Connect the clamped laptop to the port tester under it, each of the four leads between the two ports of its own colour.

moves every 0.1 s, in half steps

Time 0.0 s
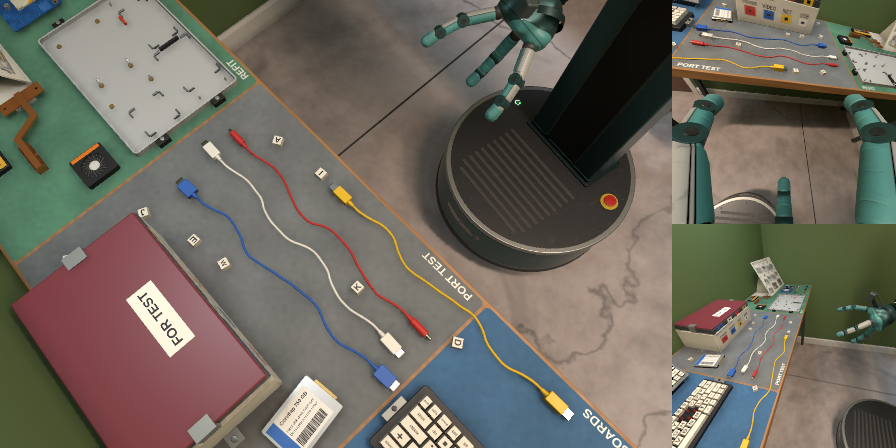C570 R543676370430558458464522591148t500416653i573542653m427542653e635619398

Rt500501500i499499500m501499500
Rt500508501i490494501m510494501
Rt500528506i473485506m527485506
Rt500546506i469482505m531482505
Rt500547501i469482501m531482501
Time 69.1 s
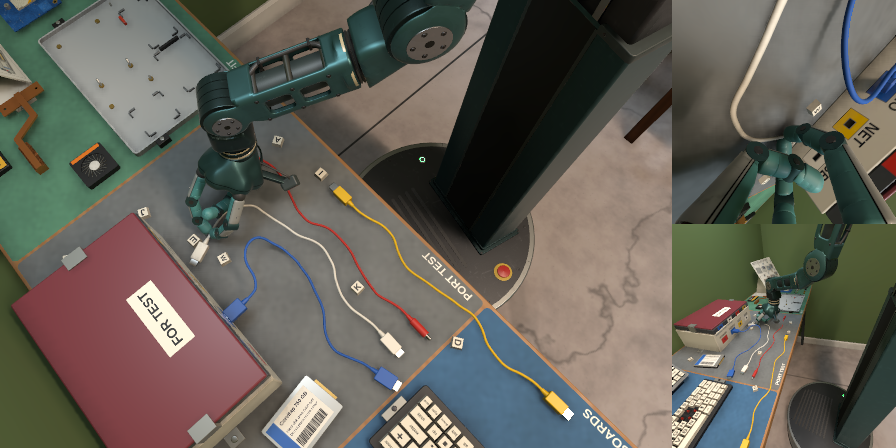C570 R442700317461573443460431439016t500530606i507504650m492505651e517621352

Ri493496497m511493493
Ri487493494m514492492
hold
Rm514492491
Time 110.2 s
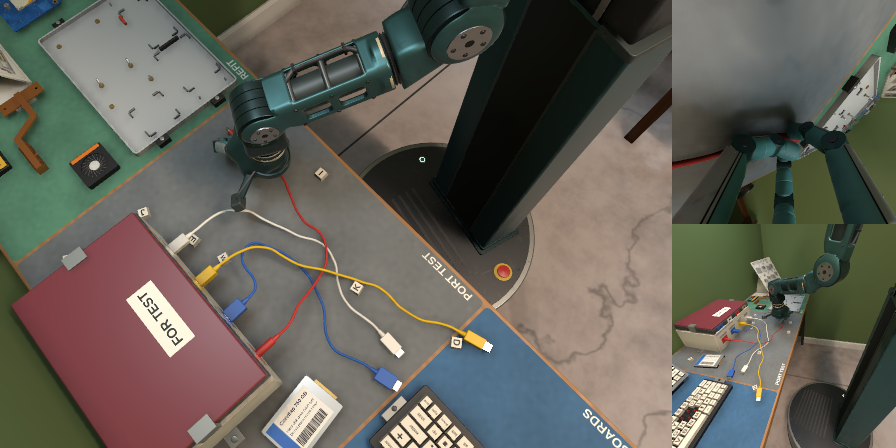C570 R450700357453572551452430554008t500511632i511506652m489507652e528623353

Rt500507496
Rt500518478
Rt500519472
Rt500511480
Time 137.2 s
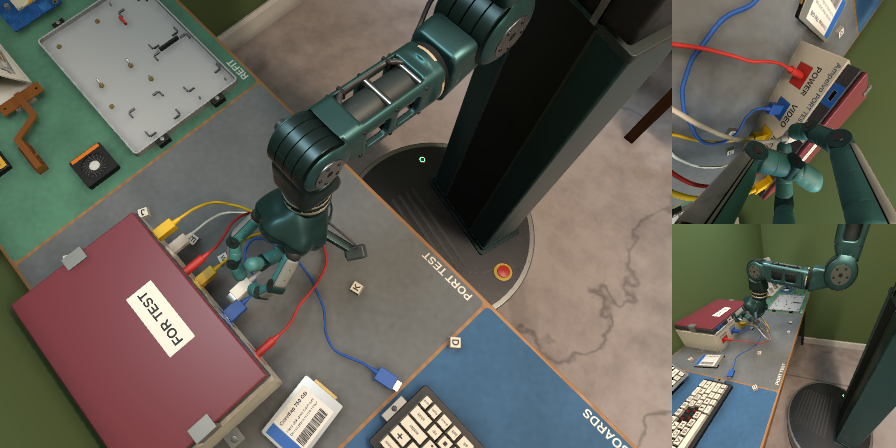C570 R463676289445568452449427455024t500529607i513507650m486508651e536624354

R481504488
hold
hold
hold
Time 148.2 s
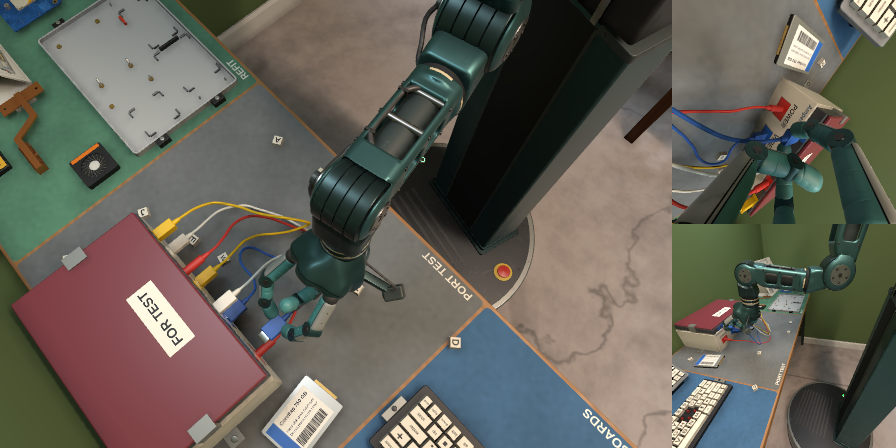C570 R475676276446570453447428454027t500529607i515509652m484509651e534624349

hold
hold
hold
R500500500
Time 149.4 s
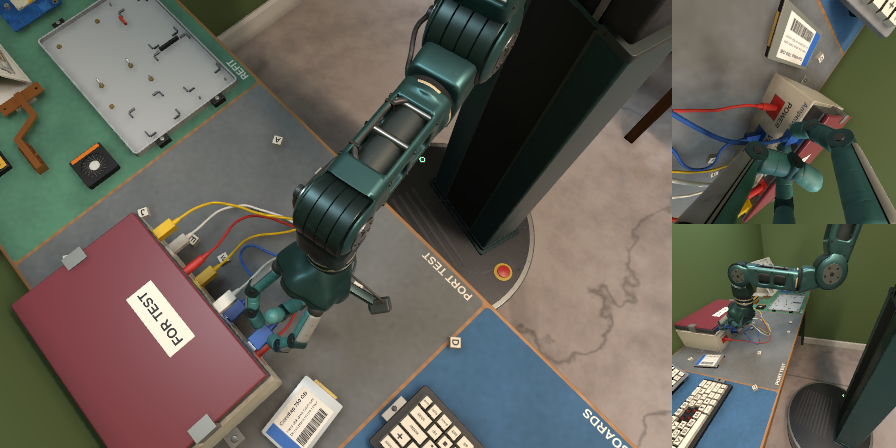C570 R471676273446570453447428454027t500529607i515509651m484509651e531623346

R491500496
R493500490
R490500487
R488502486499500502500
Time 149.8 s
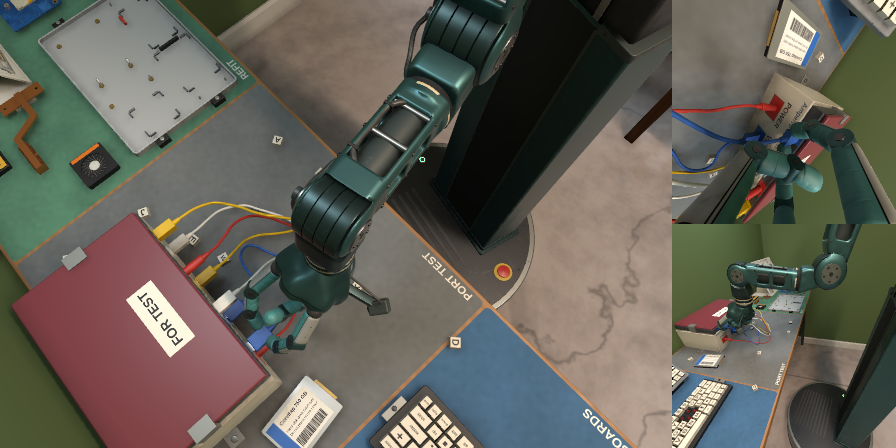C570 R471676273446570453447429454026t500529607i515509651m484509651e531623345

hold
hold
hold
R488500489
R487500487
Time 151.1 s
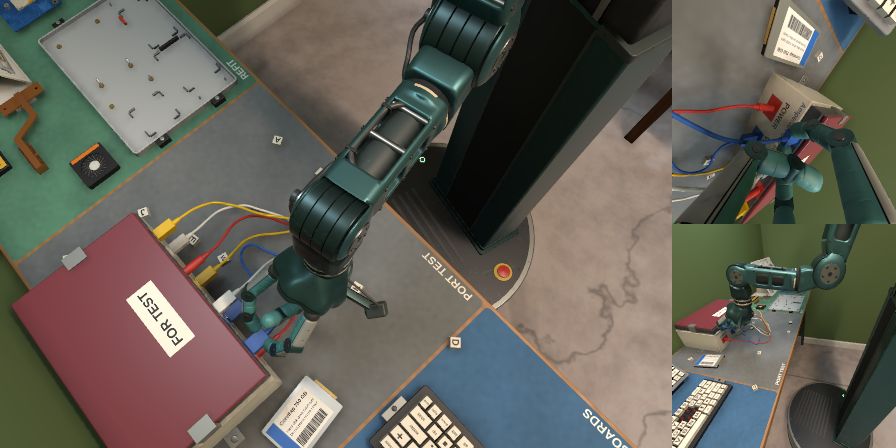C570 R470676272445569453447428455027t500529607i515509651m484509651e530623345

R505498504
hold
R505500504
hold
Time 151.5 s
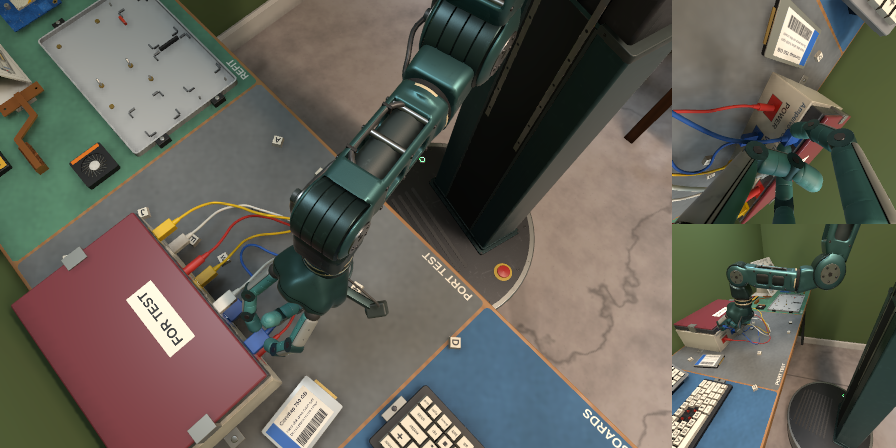C570 R470676272445569453448428455027t500529607i515509651m484509651e531623345

hold
Ri510506500m490506500
Ri515508499m485508499
Ri513508497m487508497
Ri508505500m492505500
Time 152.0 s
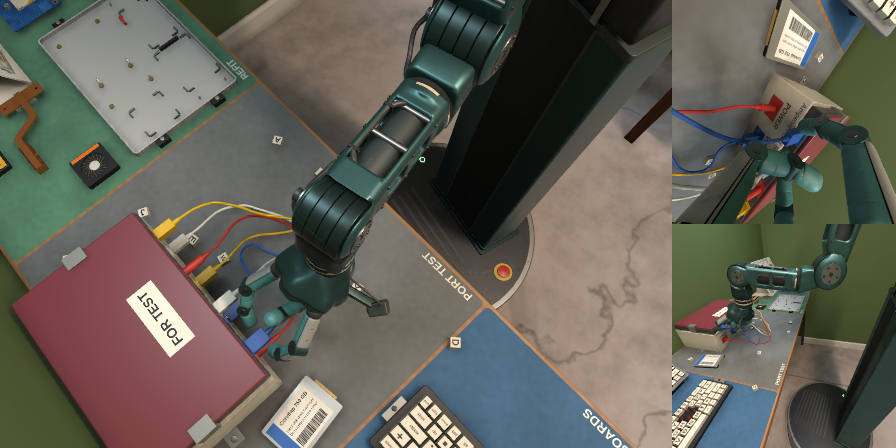C570 R471676272445569453447428455043t500529607i526515650m473515650e531623345

Ri498499502m502499502
Ri495497503m506497503
Ri494497502
hold
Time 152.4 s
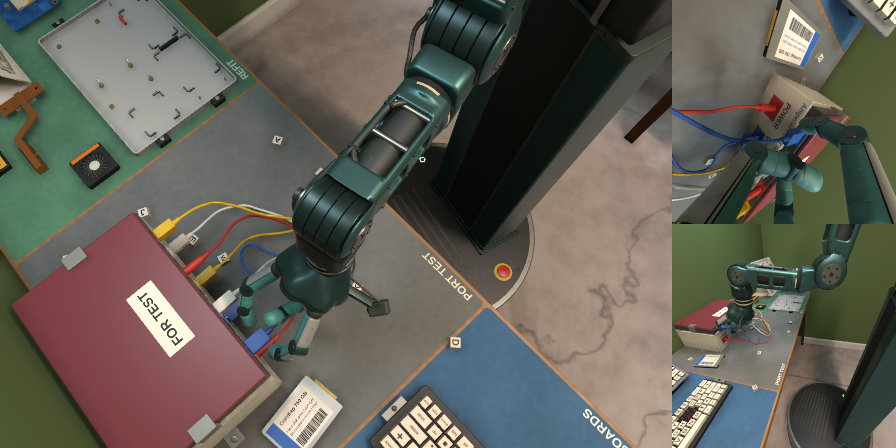C570 R471676272446569453447428455040t500529607i524514652m476514652e531623345

Rm502499500
hold
hold
hold
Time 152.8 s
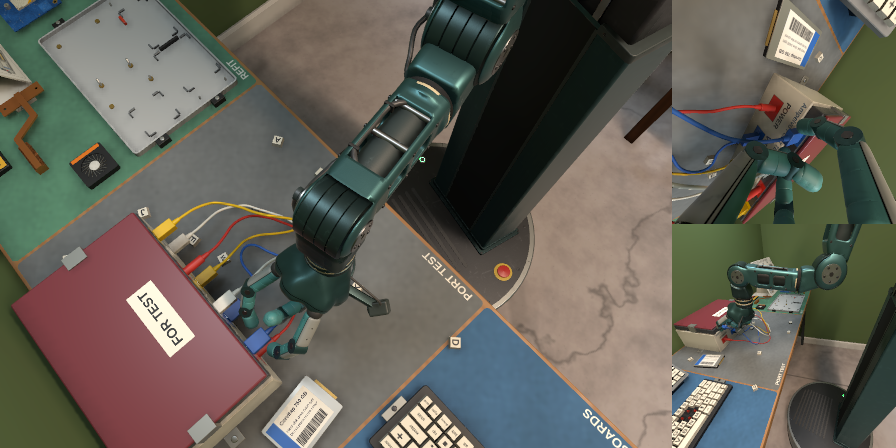C570 R471676272445569453447428455037t500529607i522513652m477513652e531623345

R516478505499500502500
R538458506498498503500
R575448497496492505500
R603450483494488505500
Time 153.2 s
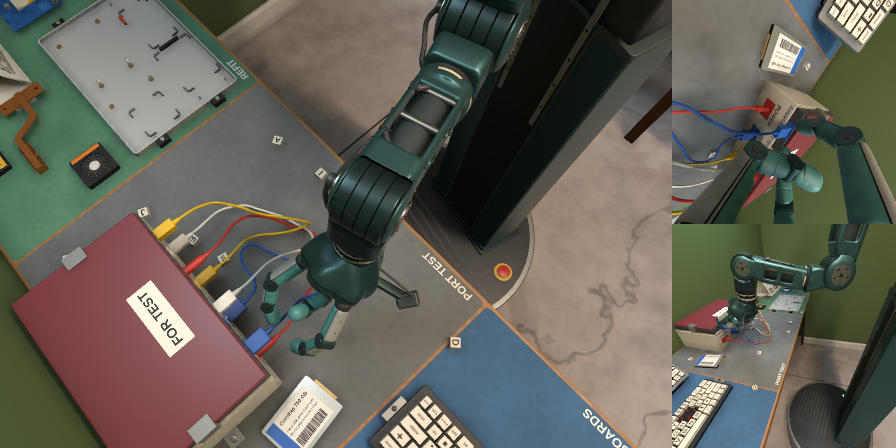C570 R482667272446567450451426454037t500529607i522513652m477513652e535624350

R615462475495488504500
R606474470498488503500
R579486472498490503500
R549494482497494500500
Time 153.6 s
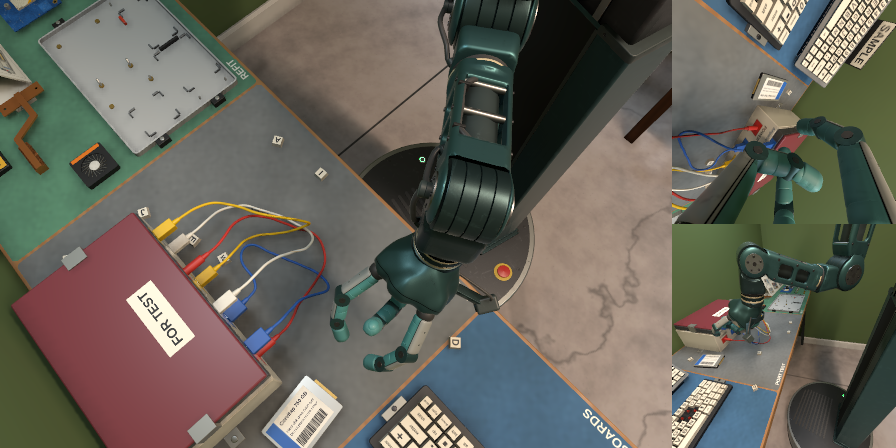C570 R502662266448564444456423453037t500529607i522513652m477513652e538624354

R524498491498496499500
hold
hold
hold
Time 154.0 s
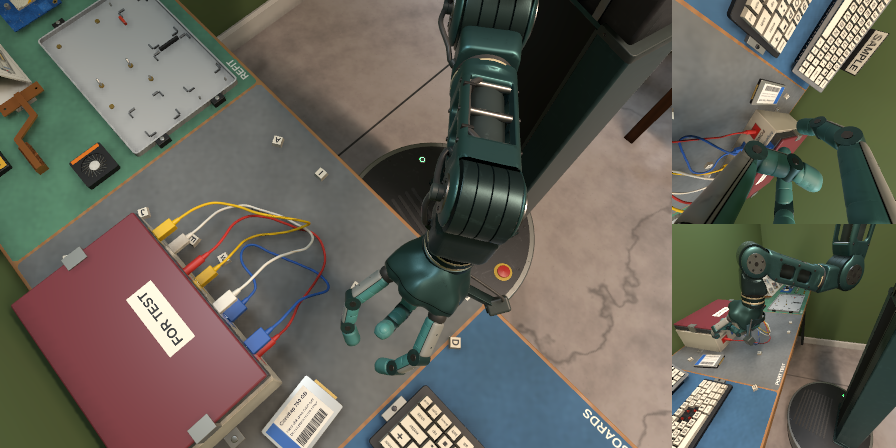C570 R504662266449564443457423453037t500529607i522513652m477513652e538624354

hold
hold
hold
hold
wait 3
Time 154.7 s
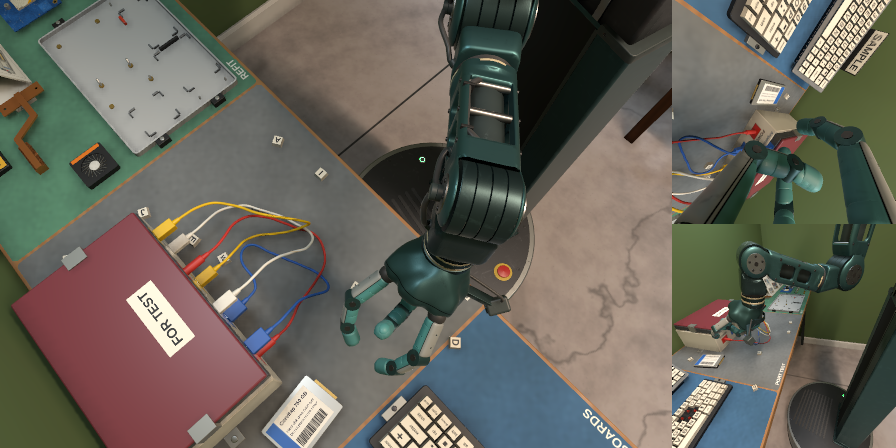C570 R504662266449564443457423453037t500529607i522513652m477513652e538624354

hold
hold
hold
hold
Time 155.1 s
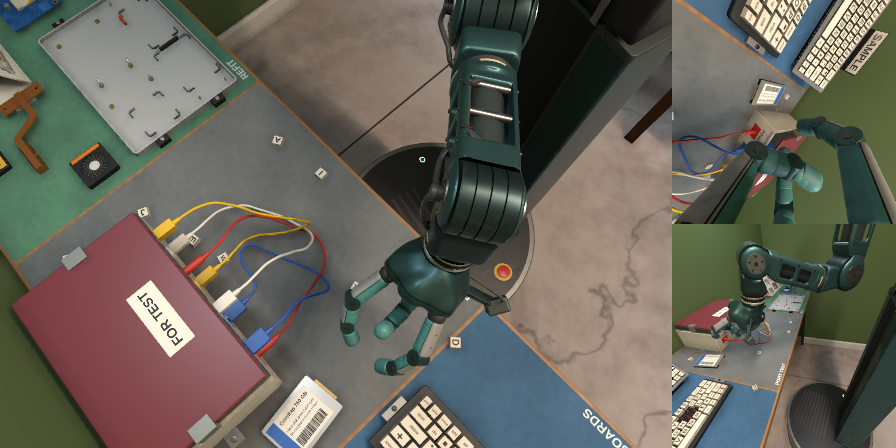C570 R504662266449564443457423453037t500529607i522513652m477513652e538624354

done
